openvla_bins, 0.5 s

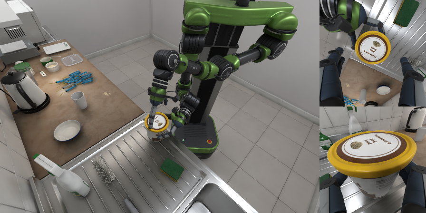R -14 109 757, -92 40 -3, -33 -71 62, 90, tips 0 -53 146, 12 55 147, -12 55 147. L -10 29 670, -3 67 74, -38 68 -63, 126, tips 0 75 145, 12 -74 147, -12 -74 147. Camera 765, 3 -67 -74

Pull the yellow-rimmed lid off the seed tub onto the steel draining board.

128 128 128 128 128 128 153 128 128 128 128 128 128 128 128 128 126 150 152 129 111 109 255 128 128 128 128 128 128 128 128 128
